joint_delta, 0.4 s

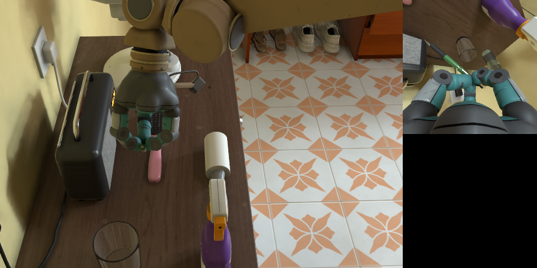R joints -12 44 116 28 99 -126, 618 226 1031, -25 42 -88, -70 55 46, 5, tips 0 -8 106, 12 7 111, -14 8 113. Torso joints 115. Camera 187 542 1577, 49 -51 -71, -73 -69 0

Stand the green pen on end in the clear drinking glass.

R433539491581559590495t500500500i496498496m506497495
